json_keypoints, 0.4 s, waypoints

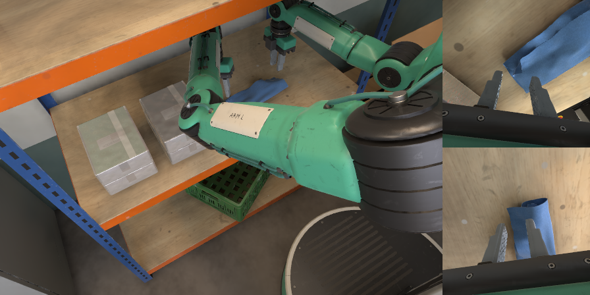R 700 -71 672, -3 6 -100, -100 -2 3, 28. L 697 155 663, -17 -4 -98, -69 -71 15, 40. Camera 5 480 1412, 54 -23 -81, -49 -87 -7
{"right": {"points": [703.7, -78.2, 792.2, 724.2, -70.8, 671.8, 676.4, -71.9, 673.1]}, "left": {"points": [717.7, 159.8, 780.6, 676.3, 133.9, 667.1, 717.2, 176.2, 658.1]}}

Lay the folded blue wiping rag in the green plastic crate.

{"right": {"points": [678.1, -72.9, 821.9, 705.9, -63.1, 703.2, 661.0, -79.1, 700.9]}, "left": {"points": [697.5, 151.6, 805.8, 668.8, 120.0, 688.6, 705.8, 176.3, 683.9]}}
